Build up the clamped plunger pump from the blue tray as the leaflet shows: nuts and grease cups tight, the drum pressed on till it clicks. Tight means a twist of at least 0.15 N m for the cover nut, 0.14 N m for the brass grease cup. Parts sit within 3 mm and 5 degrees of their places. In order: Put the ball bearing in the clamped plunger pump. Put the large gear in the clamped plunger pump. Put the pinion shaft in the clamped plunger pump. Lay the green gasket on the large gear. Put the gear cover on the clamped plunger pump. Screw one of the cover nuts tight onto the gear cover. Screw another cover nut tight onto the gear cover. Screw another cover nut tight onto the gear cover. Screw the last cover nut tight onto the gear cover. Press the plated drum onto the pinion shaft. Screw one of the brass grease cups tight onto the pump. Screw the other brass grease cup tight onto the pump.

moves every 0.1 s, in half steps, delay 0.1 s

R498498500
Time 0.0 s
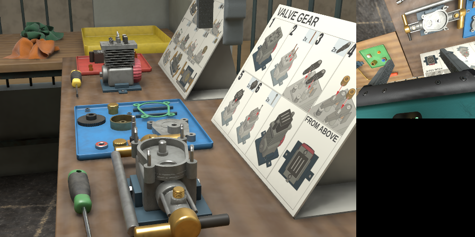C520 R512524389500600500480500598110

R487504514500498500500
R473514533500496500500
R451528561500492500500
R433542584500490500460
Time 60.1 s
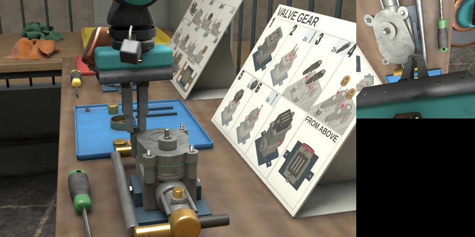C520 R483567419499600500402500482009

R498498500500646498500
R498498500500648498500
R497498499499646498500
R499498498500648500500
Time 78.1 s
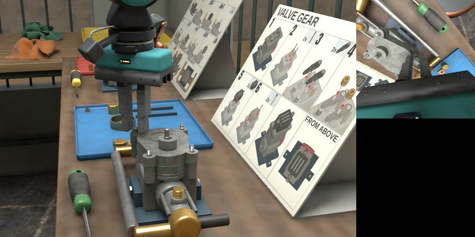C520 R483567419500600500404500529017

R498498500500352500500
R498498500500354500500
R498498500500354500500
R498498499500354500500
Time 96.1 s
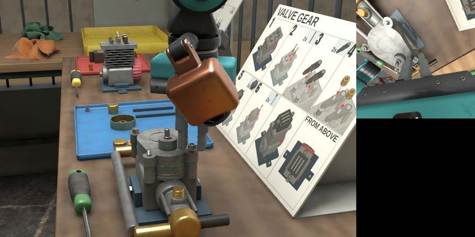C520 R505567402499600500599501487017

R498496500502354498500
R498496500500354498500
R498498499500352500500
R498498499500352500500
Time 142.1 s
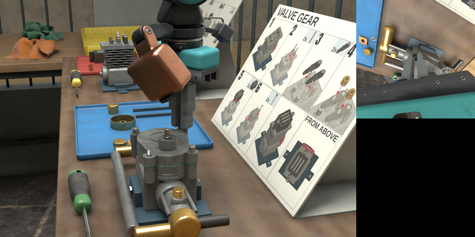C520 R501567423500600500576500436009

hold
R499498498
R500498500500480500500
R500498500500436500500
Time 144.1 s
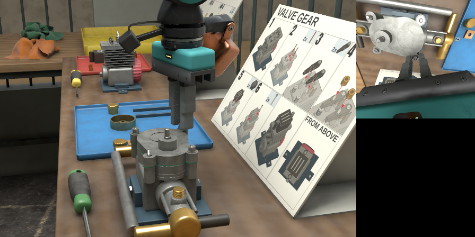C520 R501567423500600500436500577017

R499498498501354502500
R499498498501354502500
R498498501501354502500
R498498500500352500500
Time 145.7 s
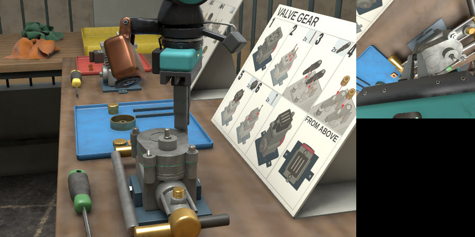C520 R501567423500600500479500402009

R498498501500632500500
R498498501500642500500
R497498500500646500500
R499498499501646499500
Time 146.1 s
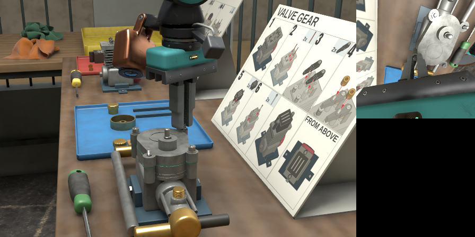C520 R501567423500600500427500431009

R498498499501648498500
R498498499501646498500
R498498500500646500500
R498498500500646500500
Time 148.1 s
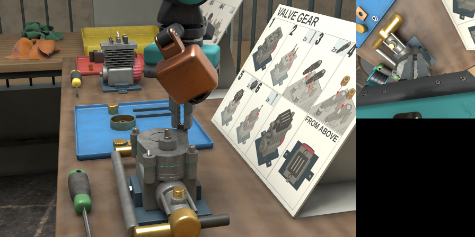C520 R501567423500600500594500465009

R498498501500556500500
hold
hold
hold
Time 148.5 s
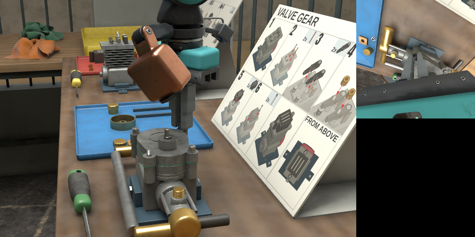C520 R501567423500600500576500435009

hold
R497498500501500502510
R497498500501500502508
hold
hold
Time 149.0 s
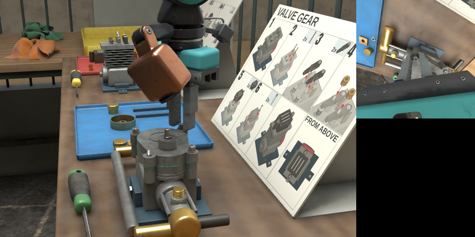C520 R501567423500600500576500435017

R499498498500474500500
R500498500500430500500
R500498500499388498500
R500498500499364498500
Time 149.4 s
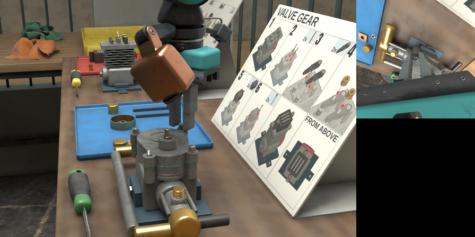C520 R501567423500600500584500445017

R497498499500356500500
R498498498500354500500
R498498500500352500500
R498498500502352498500
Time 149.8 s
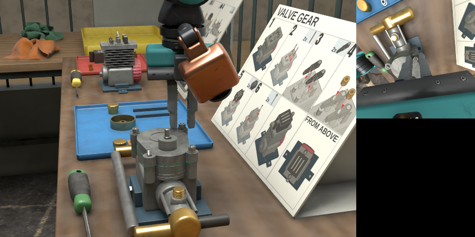C520 R501567423499600500598501520017

R498498499501352498500
R498498499501354498500
R499496499500354500500
R497496499500354500500
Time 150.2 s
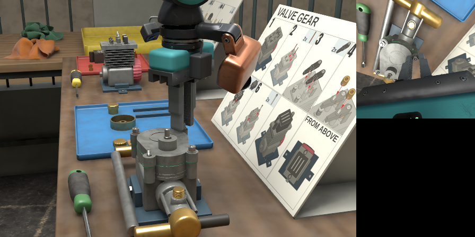C520 R501567423500600500551500586017

R497498499500352500500
R498498498500352500500
R498498500500352500500
R498498499500354500500
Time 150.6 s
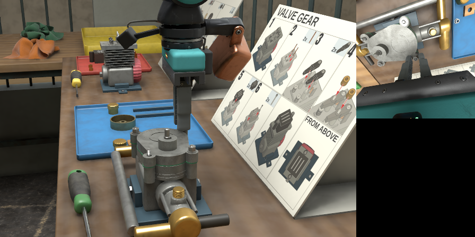C520 R501567423500600500471500596017

R498498499502354501500
R498498499502354501500
R499498498501354502500
R500498500500352500500
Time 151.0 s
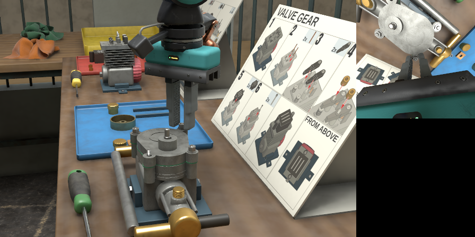C520 R501567423500600500410500543017

R498498500500352500500
R498498500500352500500
R498498500500354500500
R498498499500354500500
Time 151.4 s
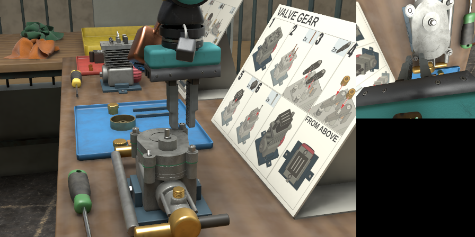C520 R501567423500600500407500462017

R498498499500354500500
R499498499500370500500
R499498498500412500500
R497498499500456500483
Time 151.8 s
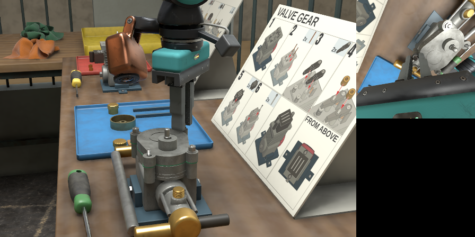C520 R501567423500600500464500407017

hold
hold
hold
R498498500500518500500
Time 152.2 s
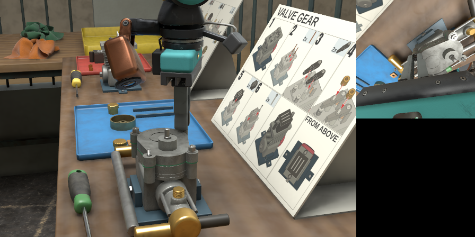C520 R501567423500600500483500402009

R498498500500560500500
R498498500500604500500
R498498501500634500500
R498498501500644500500
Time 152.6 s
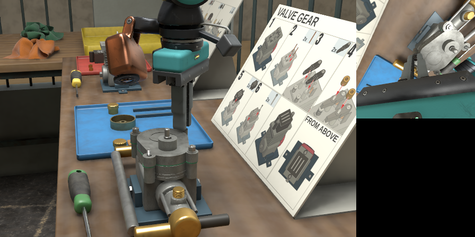C520 R501567423500600500450500414009

R497498500500646500500
R497498500500646500500
R498498499500646500500
R498498499500646500500
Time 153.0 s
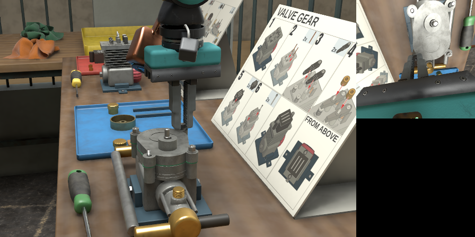C520 R501567423500600499402500478009

R498498500500648498500
R498498500500648498500
R498498501499648498500
R498498501502646499500
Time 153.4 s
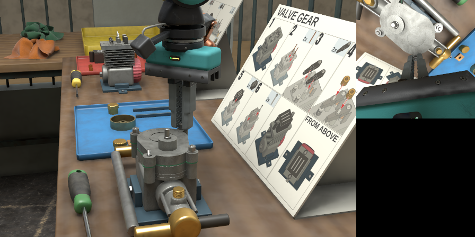C520 R501567423500600500418500558009

R497498500502646499500
R498498499501646498500
R498498499500648500500
R498498500500648500500
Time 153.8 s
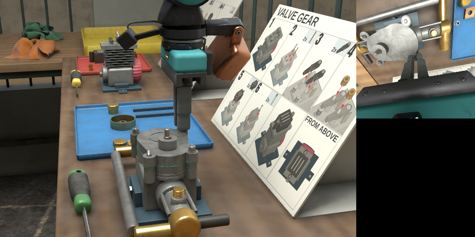C520 R501567423500600500487500599009

R498498500500648500500
R498498500498646500500
R498498501498646501500
R497498499498646501500
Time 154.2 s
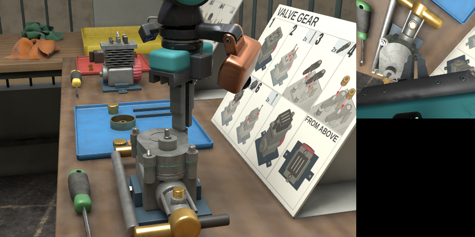C520 R501567423500600500565500576009

R499498499500646500500
R498498499500648500500
R498498499500648500500
R498498500500648500500
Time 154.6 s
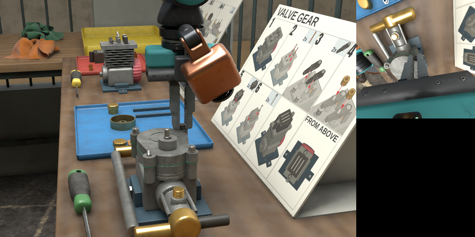C520 R501568423500600500600500504009

R498498500500636500500
R498498501500596500500
hold
hold
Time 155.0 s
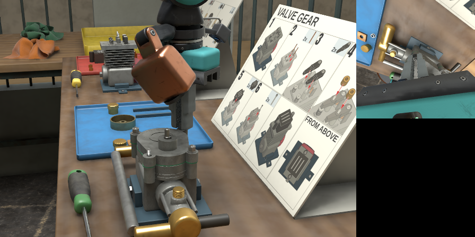C520 R501568423501600500579500439009

hold
hold
R497498500500500500510
R497498500500500500508
hold
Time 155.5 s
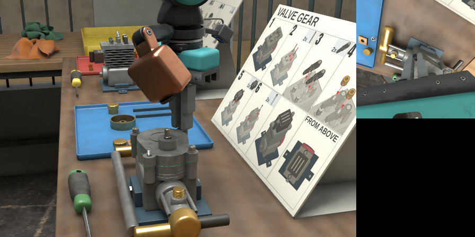C520 R501568423500600500577500436011

hold
hold
R499496498500472500500
R499496498500428500500
R499498498500386500500
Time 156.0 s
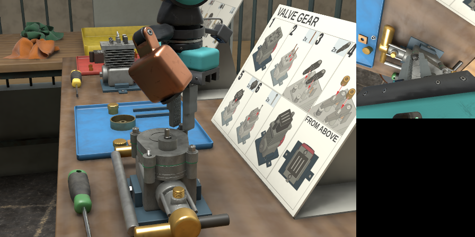C520 R501567423500600500581500441017

R500498500500362500500
R498498501500354500500
R498498500500352500500
R498498500500352500500
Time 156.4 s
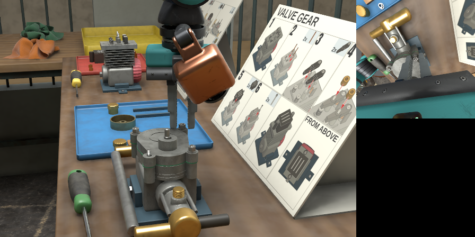C520 R501567423500600500600500501017

R498498500500354500500
R498498499500354500500
R498498499501354498500
R499498499501352499500
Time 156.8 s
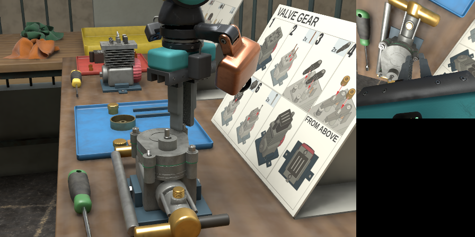C520 R501567424500600500558501581017

R499498498502352499500
R497498499500352500500
R498498498500354500500
R498498500500354500500
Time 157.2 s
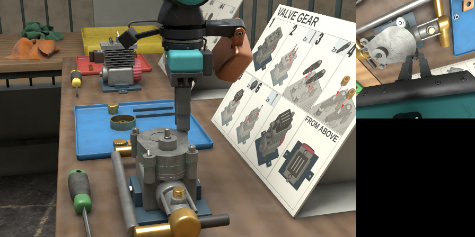C520 R501568423500600500479500598017

R498496499500354500500
R498498499500354500500
R499498499500354500500
R499498498501352502500
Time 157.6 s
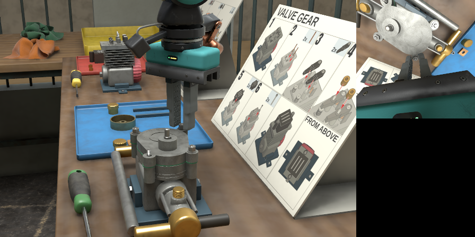C520 R501567423500600500414501551017

R497498499501352502500
R498498500500352502500
R498498500500354500500
R500498500500354500500
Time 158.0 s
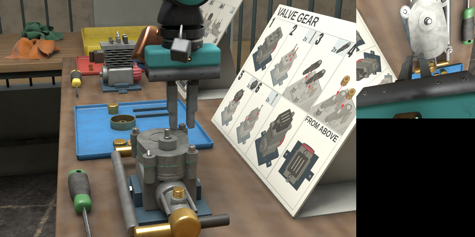C520 R501567423500600500405500470017

R498498499500354500500
R498498499500352500500
R499498499500374500500
R499498498500418500500
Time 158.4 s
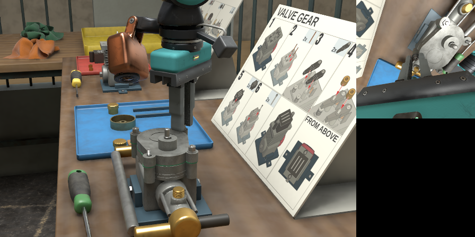C520 R501568423500600500448500414017

R498498501500460500493
hold
R498496500500498500496
hold
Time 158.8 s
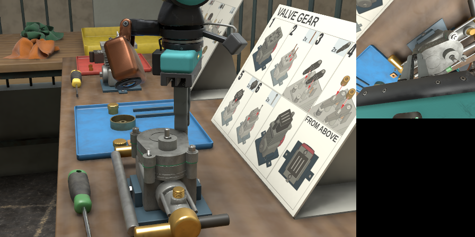C520 R501568423500600500483500401010

R498496500500502500496
hold
R498496500500520500500
R498496500500564500500
R498498500500606500500
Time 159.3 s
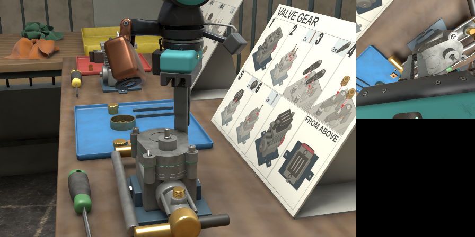C520 R501568423500600500481500402010

R498498501500634500500
R497498499500642500500
R497498500500646500500
R497498500501646498500
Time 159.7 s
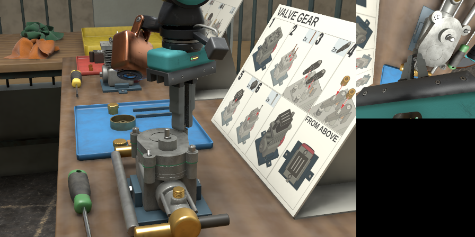C520 R501568423500600500425500434010

R498498499501646498500
R498498499501646498500
R498498500500646500500
R498498500500646500500
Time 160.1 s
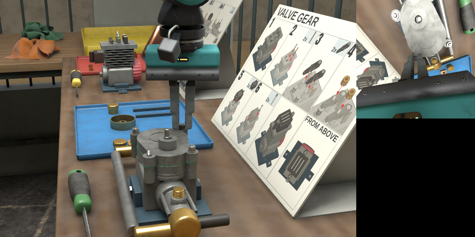C520 R501568423500600500401500510010

R498498501500646500500
R498498501500646500500
R497498500500646500500
R498496499498646499500
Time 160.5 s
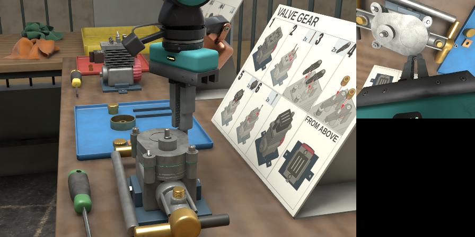C520 R501568423499600500440500580010

R498498499499648497500
R498498500498648498500
R498498500500646498500
R498498500500646500500
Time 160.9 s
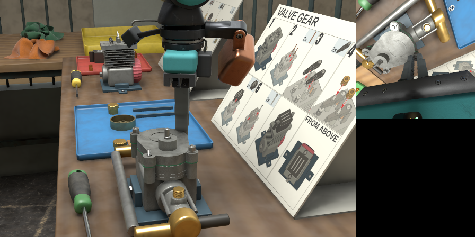C520 R501568423500600500519500598010

R498498501500646500500
R497496499500638500500
R497496500500622500500
R498496499500604500500
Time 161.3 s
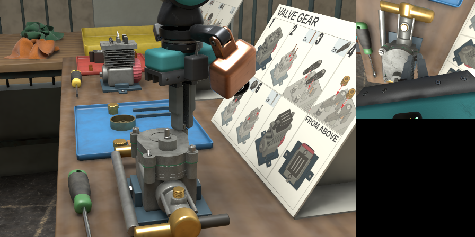C520 R501568423500600500585500553010

R498496499500590500500
R498496500500578502500
R498498500500568502500
R498498500500554500500
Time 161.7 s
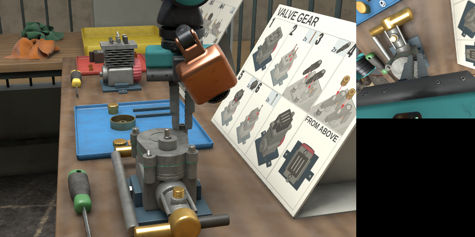C520 R501568423500600500600500501010

R498498500500534500500
hold
hold
hold
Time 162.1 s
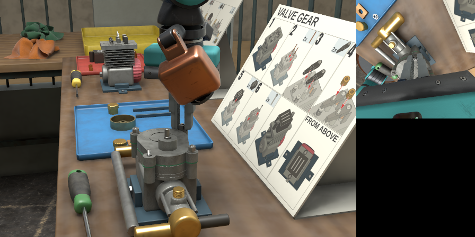C520 R501568423500600500598500478011

hold
R498498498500500500510
R498498498500500500507
hold
hold
